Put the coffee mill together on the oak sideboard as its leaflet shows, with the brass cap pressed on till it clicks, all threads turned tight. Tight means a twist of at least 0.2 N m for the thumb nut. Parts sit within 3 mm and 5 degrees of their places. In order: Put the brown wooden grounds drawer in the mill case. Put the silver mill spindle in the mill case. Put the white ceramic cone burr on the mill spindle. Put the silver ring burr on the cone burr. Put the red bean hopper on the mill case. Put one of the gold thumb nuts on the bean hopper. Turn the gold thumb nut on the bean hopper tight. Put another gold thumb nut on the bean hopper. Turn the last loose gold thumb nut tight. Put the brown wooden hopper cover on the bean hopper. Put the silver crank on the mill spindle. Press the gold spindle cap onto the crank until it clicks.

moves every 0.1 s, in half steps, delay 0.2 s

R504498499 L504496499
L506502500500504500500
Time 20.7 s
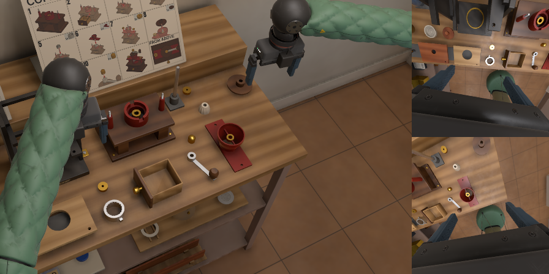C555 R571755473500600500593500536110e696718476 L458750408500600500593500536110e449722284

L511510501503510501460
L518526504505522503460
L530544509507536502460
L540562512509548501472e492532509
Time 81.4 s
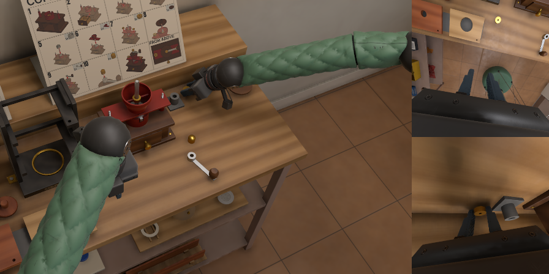C555 R522820513448579532448500415026e664720474 L478756380499600500588500547030e449744265

R488432470500470500500
R479424456500454500500
R473422446500442500500e525576523
R474428441498436501500e519600525
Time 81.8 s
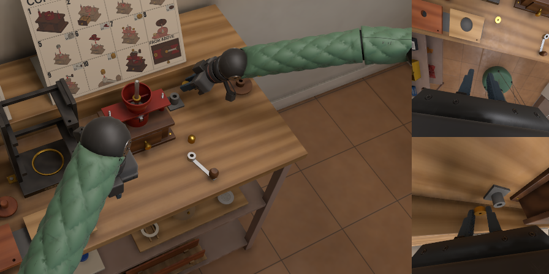C555 R519807507442579521466501406026e668718474 L478756380499600500588500547030e449744265

R474430437498432501500e502598518
R472426436499430503500e475578508
R473426431501428502500e454562501
R473424431501426502500
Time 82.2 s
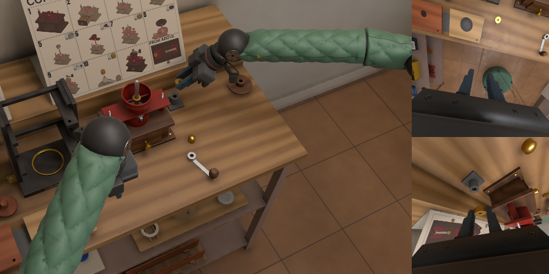C555 R513793495439579493511500401026e671734478 L478756380499600500588501547030e449744265

R478432440500436500500
R483446451500448500500
R491460467500464500500
R495474479500478500500
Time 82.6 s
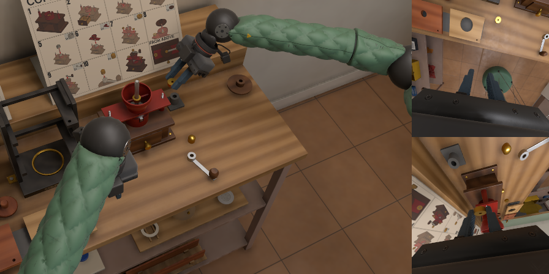C555 R508781484447579469551501414026e664739477 L478756380499600500588500547030e449744265

R501486489500490500500
hold
hold
hold
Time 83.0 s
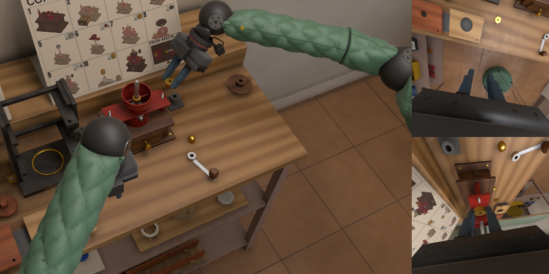C555 R507777480452579462563501422026e658739476 L478756380499600500588501547030e449744265

hold
R496504495
R490510491
R484516484
R484516484
R490518489498500501500
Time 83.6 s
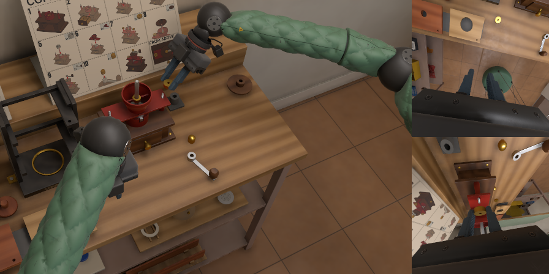C555 R505779479452579462562501422026e656741475 L478756380499600500588501547030e449744265

R496516493
R499516498
R501514497
R504512499
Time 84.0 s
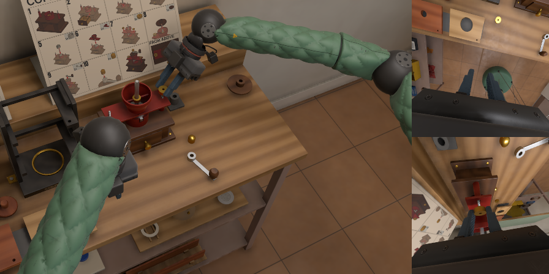C555 R503783477452579461562500422026e655743475 L478756380499600500588500547030e449744265

R504510499
hold
hold
hold
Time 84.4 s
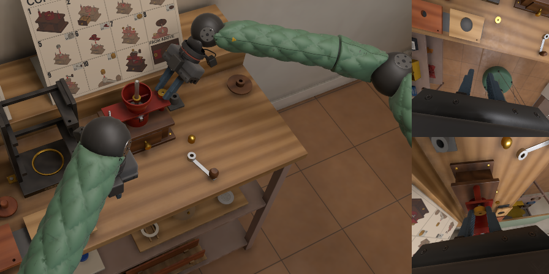C555 R503786477452579461562500422026e655745475 L478756380499600500588501547030e449744265

R501500497500500500510
R501500497500500500508
hold
hold
R504496499505500496500
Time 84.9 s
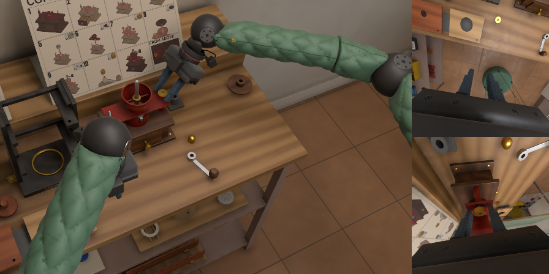C555 R503787477452579461562500422034e654745475 L478756380499600500588500547030e449744265

R504496501511500488500
R504496499521500476500
R504498499530500463500e425424464
R504498499537500454500
